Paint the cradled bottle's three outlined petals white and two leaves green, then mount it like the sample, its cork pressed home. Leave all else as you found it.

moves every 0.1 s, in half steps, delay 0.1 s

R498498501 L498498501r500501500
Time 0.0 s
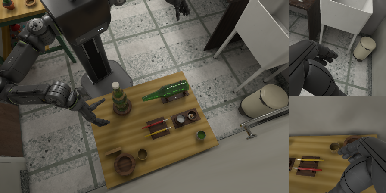C569 R461676300565565538519534408080t513490603i518589604m503590605r489590602l476588586e356661318 L550651413540566437437469428081t513510603i518411604m503411605r489410602l476412586e511611498

Lt500494501i500506501m500506500r500506500l500504502
Lt500489501i500511501m500512500r500512500l500509504e491488497
Lt500489501i500513501m500512500r500512500
Lt500488500i500511500m500512500r500512500
L498498504t500488500i500511500m500512500r500512500l501507503
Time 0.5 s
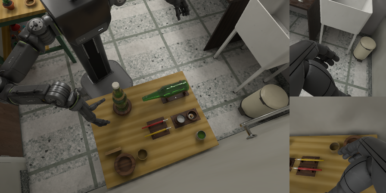C569 R461676300565566538519534408080t513490603i518589604m503590605r489590602l476588586e356661318 L550650413540566437437469428067t513501605i518422606m503421605r489420602l476420589e510610497

Lt500488500i500511500m500512500r500512500l501511502
L499498503t500488500i500511500m500512500r500512500l500516502
Lt500489500i500511500m500511500r500510500l500512500
Lt500492500i500506500m500505500r500505500l500508500
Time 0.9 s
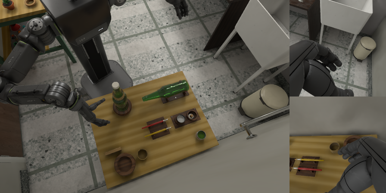C569 R461676300565565538519534408080t513490603i518589604m503590605r489590602l476588586e356661318 L550650413540566437437469428040t513487605i518435606m503435605r490435602l477432592e509610498

L498498501t500497500i500504500m500504500r500504500
R499492503e500492500 L498492501t500499499i500503499e499488498
R499478503e500480500 L498478501t501490497i500507498m500505499e499476498
R498462501e500464500 L498462501t500499500i500500499m500501500e499462498
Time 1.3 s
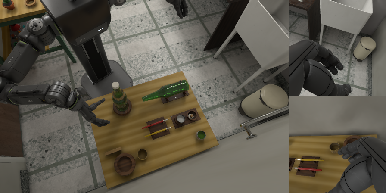C569 R461675300565565538519534408080t513490603i518589604m503590605r489590602l476588586e356660318 L550650413540566437437469428026t513480605i518442605m503441605r490441602l477439592e509609497

R498448501e502454499 L498448504i500498501e499454498
R498438501e503448498 L498438504e497448499
R499440503e503448498 L499440503m500499500e499448498
R499446503e502450499 L498446501e501448497
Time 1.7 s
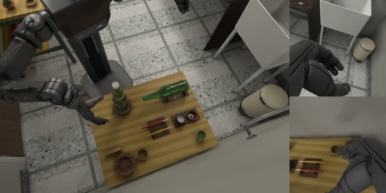C569 R461667300565565538519534408080t513490603i518589604m503590605r489590602l476588586e356653318 L550642413540566437437469428024t513479604i518442605m503443605r490442602l477440592e509602498

R498452501e500452500 L498452501e502450499
R498450501e500452500 L498452501e502450499
R497450502e500452500 L498452501e502450499
R498448504e500452500 L497448502e502450499
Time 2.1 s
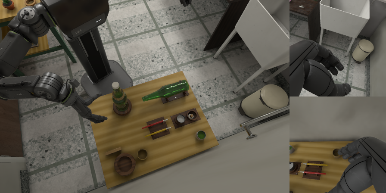C569 R461658300565565538519534408080t513490603i518589604m503590605r489590602l476588586e356644318 L550633413540566437437469428025t513479604i518442606m503442605r490442602l477440592e509593497

R498450504e500450500 L497448502e502448499
R498448501e502448499 L498448504e502448499
R498450501e500448500 L499450503e502446499
R498454501e500450500 L499456503e503448498
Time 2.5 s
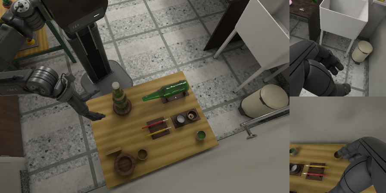C569 R461649300565565538519534408080t513490603i518589604m503590605r489590602l476588586e356635318 L550624413540566437437469428025t513479604i518442606m503442605r490442602l477440592e509584498

R498466501e498460501 L498466501e503456498
hold
R498494501
hold
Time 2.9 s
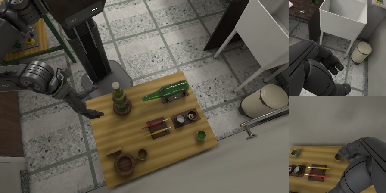C569 R461643300565565538519534408080t513490603i518589604m503590605r489590602l476588586e356628318 L550617413540566436437469428025t513479604i518442606m503442605r490442602l477440592e509576497

hold
hold
B500501499
B503504492
B507509480
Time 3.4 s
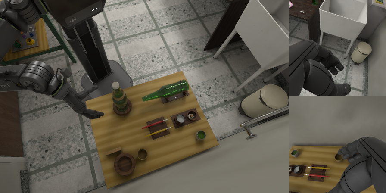C569 R461643300565565538519534408080t513490603i518589604m503590605r489590602l476588586e356628318 L550617413540566437437469428025t513479604i518442606m503442605r490442602l477440592e509576497

B513515467
B518521455
B522526444
B526529434
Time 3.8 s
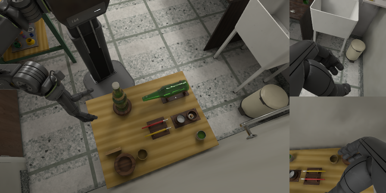C569 R457643297568565533513534407080t513490603i518589604m503590605r489590602l476588586e353628323 L553617403536566434433469433025t513479604i518442606m503442605r490442602l477440592e522576488

B529532428
B530534424
B531534422
B531534423
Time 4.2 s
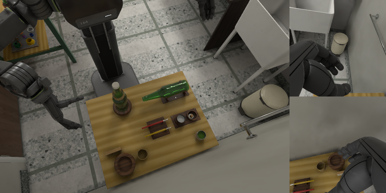C569 R445643288574566517491534406080t513490603i518589604m503590605r489590602l476588586e349628336 L562617371520566428419469449025t513479604i518442606m503442605r490442602l477440592e547576463

B530533426
B527530432
B523526440
B519522450
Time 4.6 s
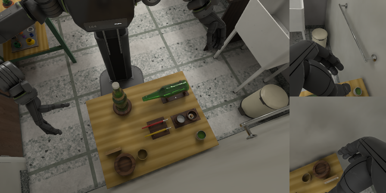C569 R431643283575566501471534410080t513490603i518589604m503590605r489590602l476588586e347628351 L563618338504566425410469468025t513479604i518442606m503442605r490442602l477440592e568576432

B515518461
B510512474
B504506488
hold
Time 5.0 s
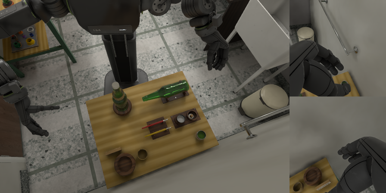C569 R422643282575566492461534415080t513490603i518589604m503590605r489590602l476588586e347628359 L561617320495566425407469479025t513479604i518442606m503442605r490442602l477440592e577576413

hold
hold
hold
hold
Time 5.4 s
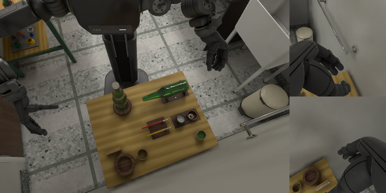C569 R421642282575565491461534415080t513490603i518589604m503590605r489590602l476588586e348628359 L560617321495566425407469479025t513479604i518442606m503442605r490442602l477440592e577576413

hold
hold
hold
hold
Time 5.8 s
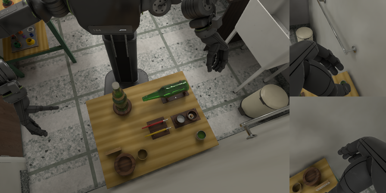C569 R422643282575566492461534415080t513490603i518589604m503590605r489590602l476588586e348628359 L560617320495566425407469479025t513479604i518442606m503442605r490442602l477440592e577576412

hold
hold
hold
L501502502502502499500
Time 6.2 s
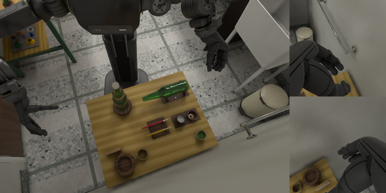C569 R422643282575565492461534415080t513490603i518589604m503590605r489590602l476588586e348628359 L560617320495566425407469479025t513479604i518442606m503442605r490442602l477440592e577576412

L506510498505508497500
L512526492510516493500e521526488
L519544485516528489500e535546481
L527568479522540482500e546566475
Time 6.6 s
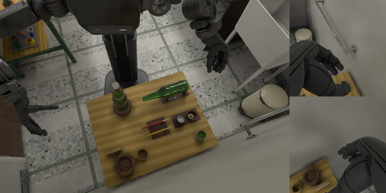C569 R421643282575565492461534415080t513490603i518589604m503590605r489590602l476588586e348628359 L561619319493568427406472483025t513479604i518442606m503442605r490442602l477440592e579578412

L529592475528550478500e551584472
L526616475534562472500e555606467
L521640474538572467500e554632462
L510660472535578463500e548654460
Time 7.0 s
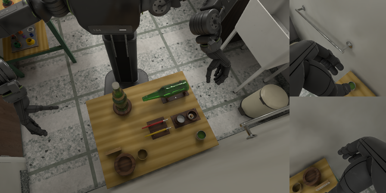C569 R422643282575566492461534415080t513490603i518589604m503590605r489590602l476588586e348628359 L565634315483580443401484507025t513479604i518442606m503442605r490442602l477440592e587592407

L496672469531578464500e537674462
L483678468522574465500e518686463
L465680471516570467500e497700471
L444678475512566465500e474706477
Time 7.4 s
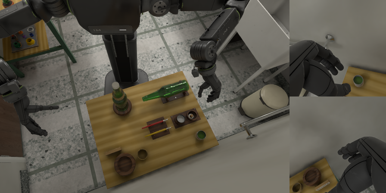C569 R422643282575566492461534415080t513490603i518589604m503590605r489590602l476588586e348628359 L566664310481593469413499550025t513479604i518442606m503442605r490442602l477440592e594620400

L423674483509564464500e450702481
L403666489507562464500e429692488
L389650494505558465500e412676495
L385626495500546468500e399658502
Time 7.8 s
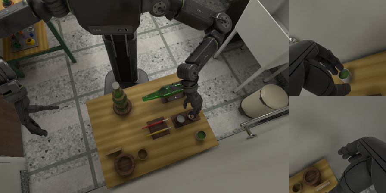C569 R422643282575566492461534415080t513490603i518589604m503590605r489590602l476588586e348628359 L555695306492598481441510580025t513479604i518442606m503442605r490442602l477440592e587655397

L389600494493532476500e394634505
L398578493490520485500e395612507
L409558492490512490500e401590508
L423544495490506492500e411570508
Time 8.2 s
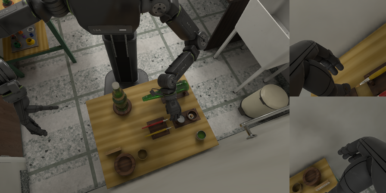C569 R422643282575566492461534415080t513490603i518589604m503590605r489590602l476588586e348628359 L536715305503598480463519591025t513479604i518442606m503442605r490442602l477440592e570680397

L437530497493504493500e427552507
L453520499e446536506
L471512500496502498500
hold
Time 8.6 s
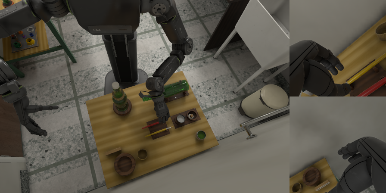C569 R421643282575565492461534415080t513490603i518589604m503590605r489590602l476588586e348628359 L524721304507597476467525591025t513479604i518442606m503442605r490442602l477440592e556690399

hold
hold
hold
hold
L502498503
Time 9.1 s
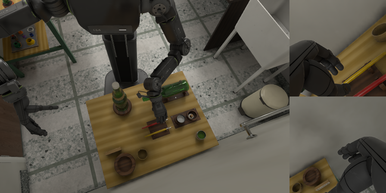C569 R421643282575565492461534415080t513490603i518589604m503590605r489590602l476588586e348628359 L522722304507597475467526591025t513479604i518442606m503442605r490442602l477440592e554691399

hold
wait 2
L501514502
L501530502
L500548500
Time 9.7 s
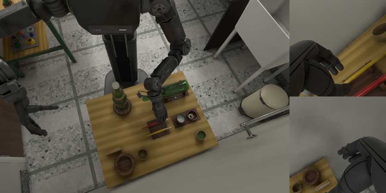C569 R421643282575565492461534415080t513490603i518589604m503590605r489590602l476588586e348628359 L522722304507597475467526591025t513479604i518442606m503442605r490442602l477440592e555691399

L502556499
L502556499
L503552498500500500500
L502544496
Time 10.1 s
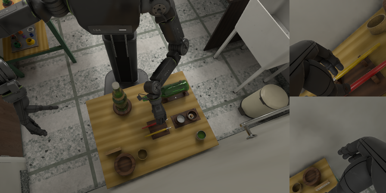C569 R421643282575565492461534415080t513490603i518589604m503590605r489590602l476588586e348628359 L522732303507597475467526591025t513479604i518442606m503442605r490442602l477440592e552692401

L502536496
L501530494
L502526496
L502516496
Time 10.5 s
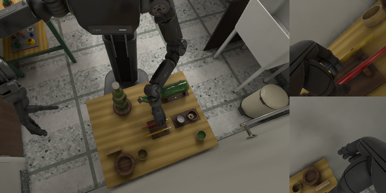C569 R421643282575565492461534415080t513490603i518589604m503590605r489590602l476588586e348628359 L523739302507597475467526591025t513479604i518442606m503442605r490442602l477440592e550693400

L502506499
hold
Lt500497500i500504500m500503500r500503500l500502500
Lt500495500i500507500m500505500r500505500l500504500
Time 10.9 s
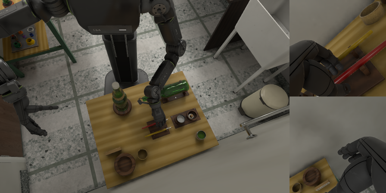C569 R421643282575565492461534415080t513490603i518589604m503590605r489590602l476588586e348628359 L523741302507597475467526591025t513479604i518442606m503442605r490442602l477440592e549694400

Lt500495500m500505500r500505500l500504500
Lt500496500i500507500m500505500r500505500l500505500
Lt500496500i500507500m500505500r500505500l500506500
Lt500496500i500507499m500505500r500505500l500506500
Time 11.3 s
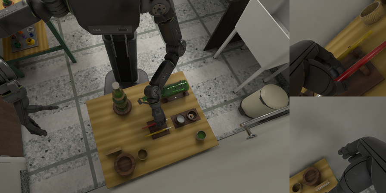C569 R421643282575565492461534415080t513490603i518589604m503590605r489590602l476588586e348628359 L523741302507597475467526591012t513474604i518450606m503448605r490448602l477445592e549694400

Lt500496500i500508499m500505500r500505500l500506500
Lt500501500i500502499m500505500r500505500l500506500
Lt500498500i500503499m500501500r500506500l500507499
Lt500492498i499505498m500501499r500503499l500506499
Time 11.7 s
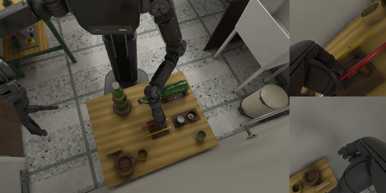C569 R421643282575565492461534415080t513490603i518589604m503590605r489590602l476588586e348628359 L523741302507597475467526591009t513474605i518453606m503453606r489453603l477452592e549694400

Lt501487496i499508497m500501498
Lt501486495m500502498r501503499l500502500
Lt501487496i500509497m500503499r501503499
Ll500501500
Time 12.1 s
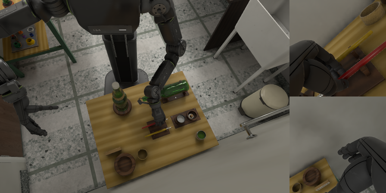C569 R421643282575565492461534415080t513490603i518589604m503590605r489590602l476588586e348628359 L523741302507597475468526591007t513472605i518453606m503452605r489453603l477457591e549694400

hold
hold
L499482503
L499460503e515492494
L502430503
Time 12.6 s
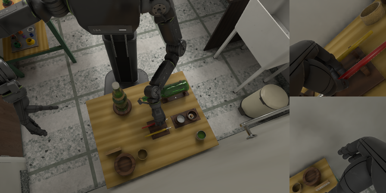C569 R421643282575565492461534415080t513490603i518589604m503590605r489590602l476588586e348628359 L523740302507597475468526591006t513472605i519453606m503452606r490454603l477458591e549694400

L506412501499498503500
L520412501496496515500
L532424500493492525500
L542448500489490534500
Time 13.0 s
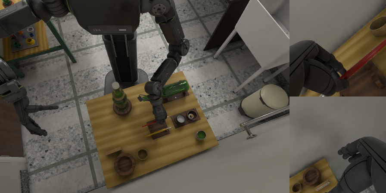C569 R421643282575565492461534415080t513490603i518589604m503590605r489590602l476588586e348628359 L524727302505597475466526590006t513472605i519454606m503453605r490454603l477458591e554691399

L546468500489488537500
L549482500487488538500
L549486500487486538500e530480530
L550488502487486538500e528480530
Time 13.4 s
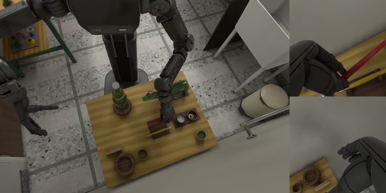C569 R422643282575565492461534415080t513490603i518589604m503590605r489590602l476588586e348628359 L531720301486594468455522586006t513472605i519454606m503453605r490454603l477458591e560688404

L549488500487486538500
L549488500487488538500
L547488501487488538500
L547488501487488538500
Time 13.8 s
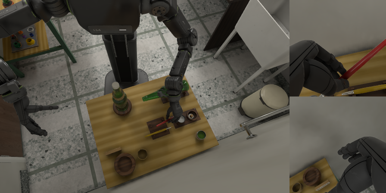C569 R422643282575565492461534415080t513490603i518589604m503590605r489590602l476588586e348628359 L539718301467586460443516581006t513472605i519454606m503453605r490454603l477458591e564685409

L547488501488486540500
L547488501487486538500
L544488501489486537500
L536490502490490528500
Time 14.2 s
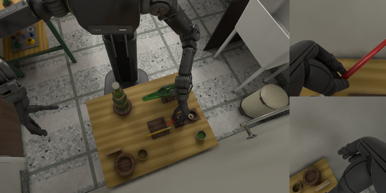C569 R422643282575565492461534415080t513490603i518589604m503590605r489590602l476588586e348628359 L547715300452573451434507575006t513472605i519454606m503453605r490454603l477458591e567682414

L527494501493492522500
L516496501496496512500
L507498503497498507500
L501498502
